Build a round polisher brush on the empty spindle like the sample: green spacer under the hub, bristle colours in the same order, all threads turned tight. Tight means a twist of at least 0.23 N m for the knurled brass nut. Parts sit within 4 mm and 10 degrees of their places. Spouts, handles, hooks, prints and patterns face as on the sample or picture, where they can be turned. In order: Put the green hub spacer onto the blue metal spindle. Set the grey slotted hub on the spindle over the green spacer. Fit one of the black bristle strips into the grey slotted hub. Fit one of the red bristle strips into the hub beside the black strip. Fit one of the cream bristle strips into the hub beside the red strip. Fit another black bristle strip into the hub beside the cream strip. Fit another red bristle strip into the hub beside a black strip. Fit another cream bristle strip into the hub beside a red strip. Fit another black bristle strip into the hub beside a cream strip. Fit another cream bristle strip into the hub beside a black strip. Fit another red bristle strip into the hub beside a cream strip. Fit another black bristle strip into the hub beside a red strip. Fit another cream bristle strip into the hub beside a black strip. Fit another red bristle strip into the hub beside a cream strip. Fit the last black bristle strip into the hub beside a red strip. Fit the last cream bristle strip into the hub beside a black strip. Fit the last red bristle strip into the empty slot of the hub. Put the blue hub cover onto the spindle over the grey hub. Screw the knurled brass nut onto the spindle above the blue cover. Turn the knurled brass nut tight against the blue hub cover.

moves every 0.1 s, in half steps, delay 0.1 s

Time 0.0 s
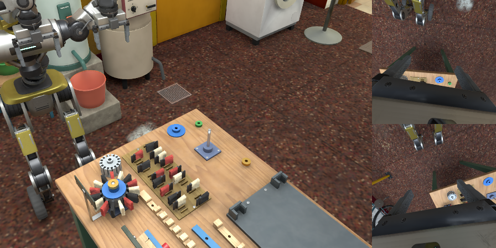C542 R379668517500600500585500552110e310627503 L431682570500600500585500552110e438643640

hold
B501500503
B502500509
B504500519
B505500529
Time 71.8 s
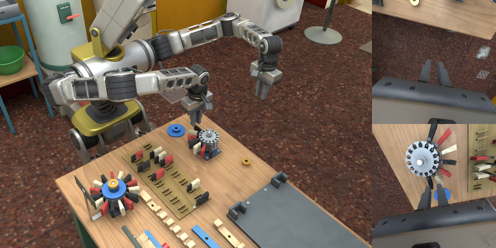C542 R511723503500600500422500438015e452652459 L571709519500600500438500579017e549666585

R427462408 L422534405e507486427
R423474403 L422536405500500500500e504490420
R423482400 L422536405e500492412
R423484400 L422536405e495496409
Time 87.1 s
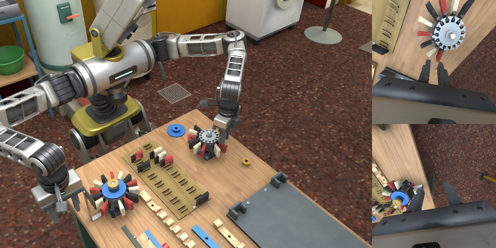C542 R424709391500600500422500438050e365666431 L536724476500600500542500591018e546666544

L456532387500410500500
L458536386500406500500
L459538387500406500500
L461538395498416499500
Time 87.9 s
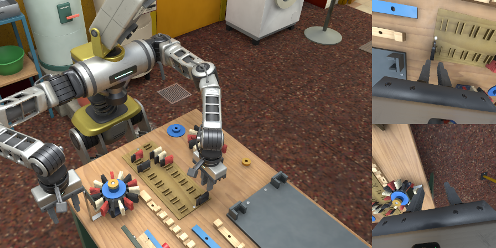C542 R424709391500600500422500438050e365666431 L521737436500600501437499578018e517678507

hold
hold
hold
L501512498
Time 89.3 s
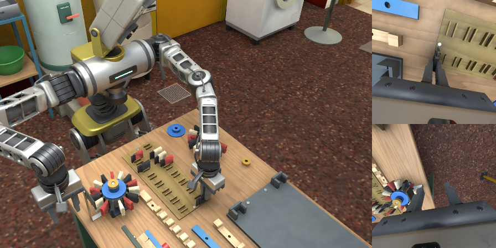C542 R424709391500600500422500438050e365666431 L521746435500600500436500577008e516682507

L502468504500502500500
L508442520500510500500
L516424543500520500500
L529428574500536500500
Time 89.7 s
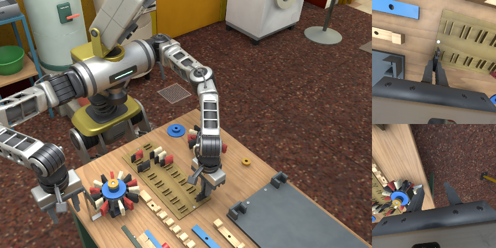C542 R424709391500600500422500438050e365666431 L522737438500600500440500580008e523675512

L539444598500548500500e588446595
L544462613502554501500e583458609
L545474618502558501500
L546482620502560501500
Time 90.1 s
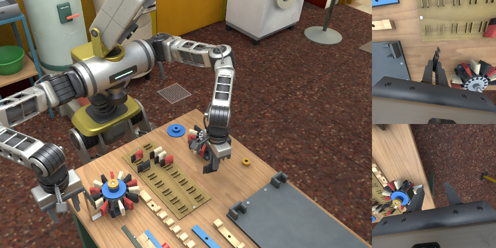C542 R424709391500600500422500438050e365666431 L530726459501600499471501596008e540666534

L547484618502558501500
L545488611502554501500
L537494598503548499500
L525504569503534499500
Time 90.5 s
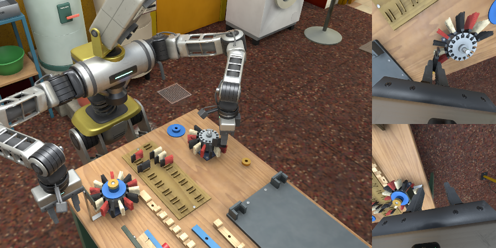C542 R424709391500600500422500438050e365666431 L539723483500600499512501599008e549666557

L517512539502520501500
L509512516502510501500
hold
hold
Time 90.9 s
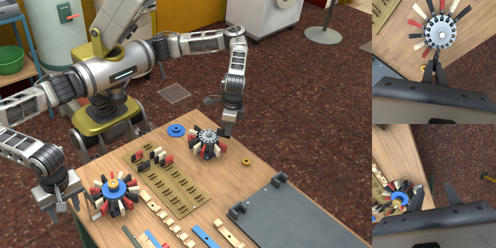C542 R424709391500600500422500438050e365666431 L542724490500600500525500597008e550668562

hold
hold
L500508500500498500500
L498516499500496500500
L500522500
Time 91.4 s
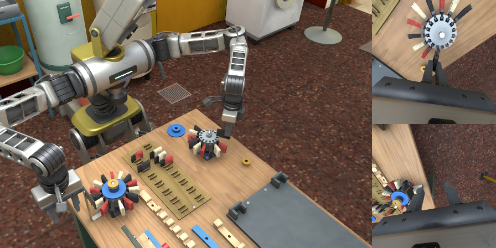C542 R424709391500600500422500438050e365666431 L542726490500600500524500597008e550669562

L500526500e500500500
L500534500e501506498
L500538500
L500534500
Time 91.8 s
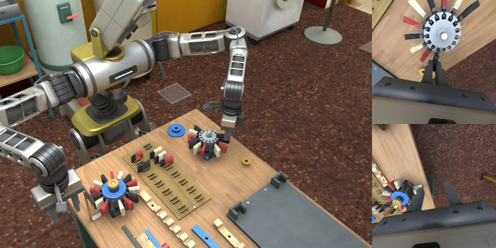C542 R424709391500600500422500438050e365666431 L542733490500600500523500597008e551670561

L501522498
L500510500
hold
hold
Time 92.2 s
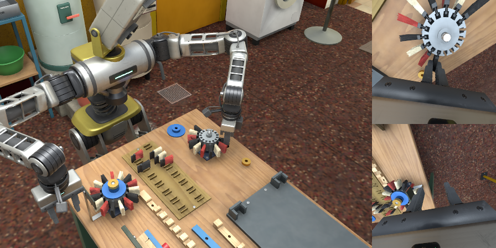C542 R424709391500600500422500438050e365666431 L542736490500600500523500597008e551672561

hold
L500500500500500500510
L500500500500500500507
hold
hold
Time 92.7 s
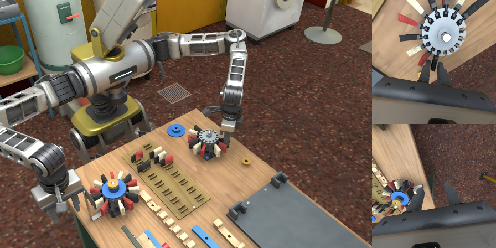C542 R424709391500600500422500438050e365666431 L542736490500600500523500597015e551672561

L500492500
L500476500
L498450499500498500500
L497422498
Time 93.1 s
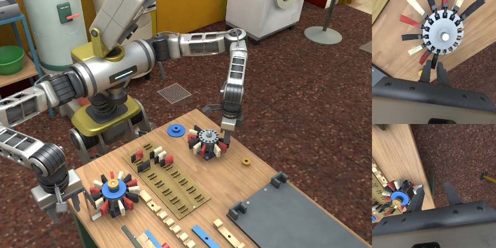C542 R424709391500600500422500438050e365666431 L542731490500600500523500597015e551670561

L478418497500490500500
L447442492500476500500
L414480487500460500500e488470472
L390512483500448500500
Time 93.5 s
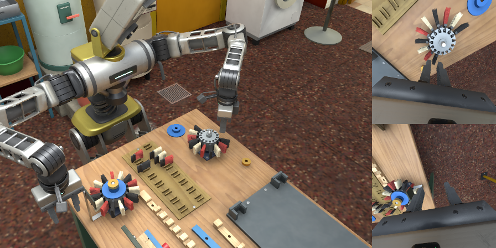C542 R424709391500600500422500438050e365666431 L532719488500600500506500600015e549663559

L379530482500444500500
L376536482500442500500
L376536482500440500500
L376536482499440502500e461486419
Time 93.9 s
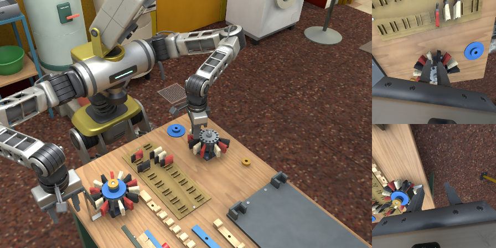C542 R424709391500600500422500438050e365666431 L506725484501600500465500594015e544660545

L385540484499444502500e455488420
L400546487499452502500
L428550492499464502500
L463544494499480502500
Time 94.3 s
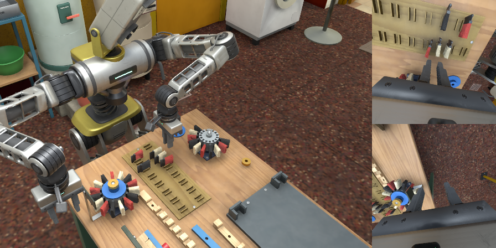C542 R424709391500600500422500438050e365666431 L485735482501600500436500577015e535660529

L490530498
hold
hold
hold
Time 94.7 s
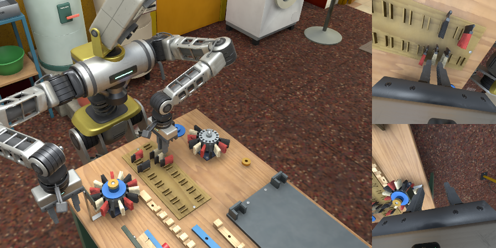C542 R424709391500600500422500438050e365666431 L483739481500600500433500574015e535662527

L501512498500502500500
L501526498500504500500
L500532500
L500530500
L500520500
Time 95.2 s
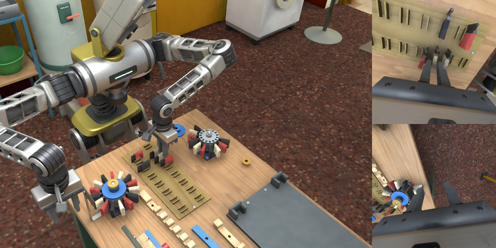C542 R424709391500600500422500438050e365666431 L483744481500600500435500576015e535665526

L500510500500500500485
hold
hold
hold
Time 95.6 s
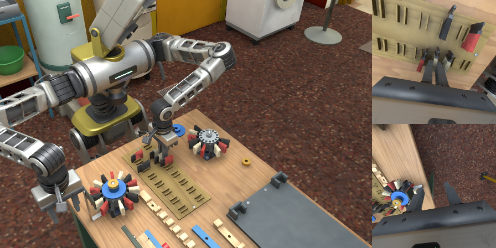C542 R424709391500600500422500438050e365666431 L483746481500600500435500576008e535666526

L500498500
L500484500
L503466499
L518438505500504500500
L539416510500510500500
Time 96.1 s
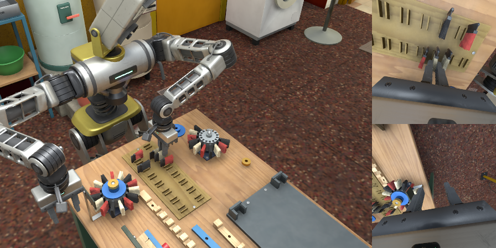C542 R424709391500600500422500438050e365666431 L485739481500600500435500576008e536662528

L568412518500518500500
L592422525503526499500e536472585
L608434531503528499500
L613442530501530498500
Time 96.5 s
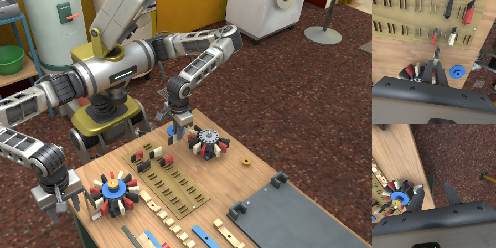C542 R424709391500600500422500438050e365666431 L503722486500600500449500586008e543657546

L617448532500532500500
L617454532500532500500
L619468531501532498500
L616490529501530498500
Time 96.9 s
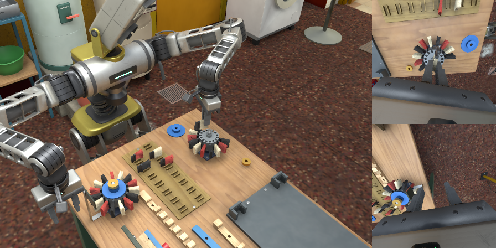C542 R424709391500600500422500438050e365666431 L528712493500600500470500595008e548660563

L592530525501524498500e512526540
L564564517501518498500e510530524
L531564507e508526510
L512548501e505518503
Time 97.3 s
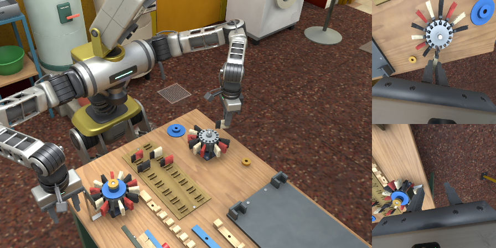C542 R424709391500600500422500438050e365666431 L542721497500600500483500599008e550666569

L500524500
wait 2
L500500500
hold
L500500500500502500500
hold
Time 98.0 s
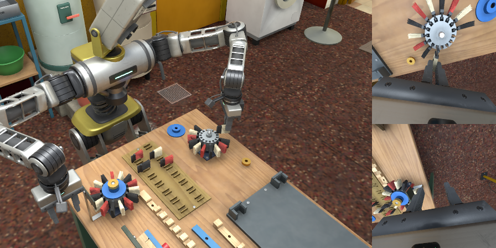C542 R424709391500600500422500438050e365666431 L543724497500600500483500599008e551667569

hold
L501508498
L501516498500498500500
L502522501
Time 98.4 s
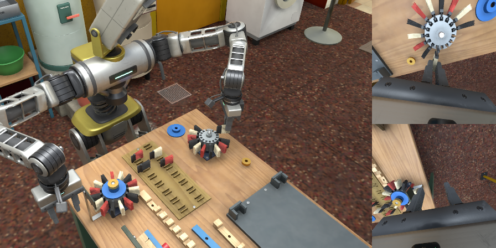C542 R424709391500600500422500438050e365666431 L543726497500600500484500599008e551668568

L502524501
L500532500
L500540500
L500534500
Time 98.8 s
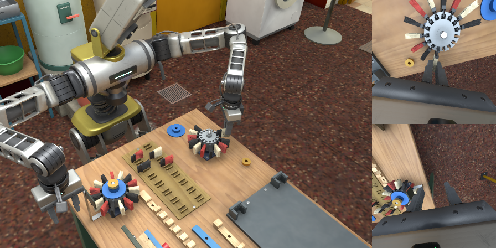C542 R424709391500600500422500438050e365666431 L543732497500600500483500599008e551670568

L500522500
L500510500
L500504500
hold
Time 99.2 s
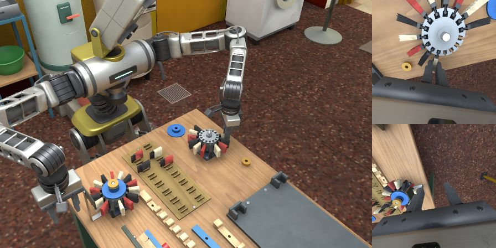C542 R424709391500600500422500438050e365666431 L543736497500600500483500599008e552672568

hold
L500498500500500500510
L500498500500500500507
L500498500
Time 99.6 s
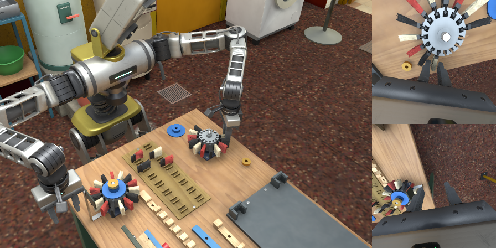C542 R424709391500600500422500438050e365666431 L543736497500600500483500599015e552672568

L500488500
L500470500
L494442498
L485422494500498500500
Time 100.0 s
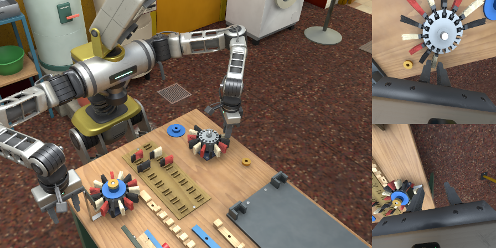C542 R424709391500600500422500438050e365666431 L542729497500600500483500599015e551669568

L458422483500492500500e489458480
L432438472500486500503e486458464
L410478465500484500500e486470446
L399514459500482500500e485484434
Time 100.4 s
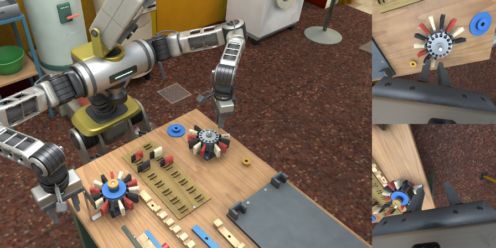C542 R424709391500600500422500438050e365666431 L529717492500600500474500597018e549662561

L395540459500482500500e482492424
L396548460499482502500
L398552461499480502500
L400554462500480500500
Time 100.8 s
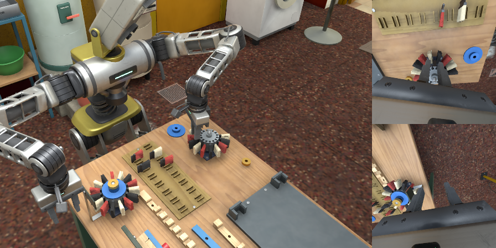C542 R424709391500600500422500438050e365666431 L507727483500600500461500592018e544661544

L410552465500484500500
L424548469499486502500
L450540480499490502500
L475530490
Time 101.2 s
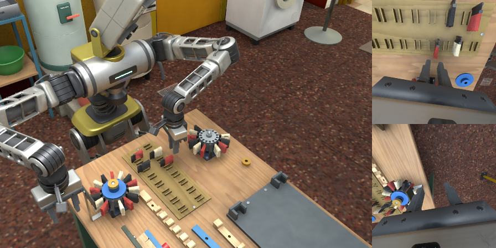C542 R424709391500600500422500438050e365666431 L491737477500600500452500588018e537665530

L491516496
hold
hold
hold
L502512501
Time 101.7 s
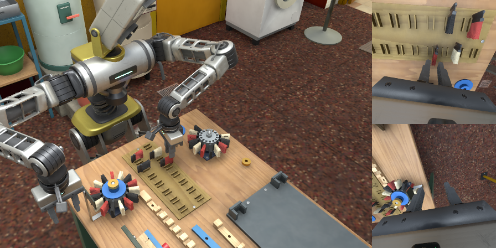C542 R424709391500600500422500438050e365666431 L490739476500600500452500588018e537666528

L500524500
L500532500
L501530498
L500520500
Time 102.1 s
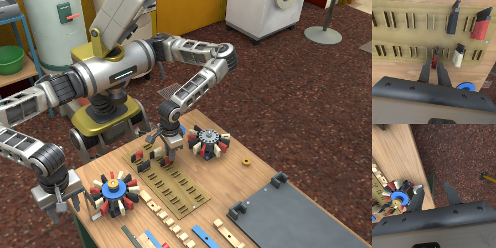C542 R424709391500600500422500438050e365666431 L490745476500600500452500588018e537669527

L500510500500500500482
hold
hold
hold
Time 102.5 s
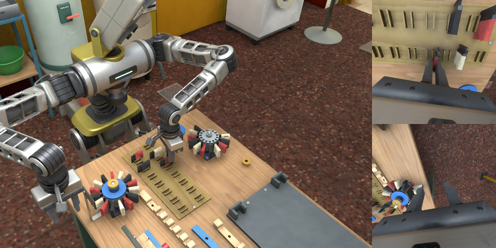C542 R424709391500600500422500438050e365666431 L490746476500600500452500588008e537670527

L500496500
L500484500
L503468502e500474510
L514442507
